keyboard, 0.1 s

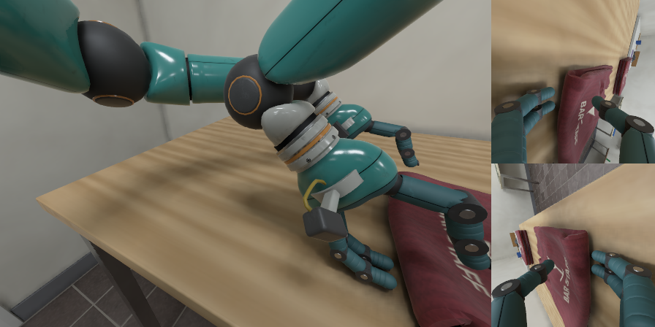R 173 170 108, 69 62 -38, -54 78 31, 55, tips 0 -37 145, 12 36 146, -12 35 146. L 260 168 279, 68 61 -40, 54 -79 -29, 55, tips 0 37 145, 12 -35 146, -12 -35 146. Base. Head 26 29. Camera 217, 0 48 88, 100 0 0

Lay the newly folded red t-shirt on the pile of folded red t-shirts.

R> f1
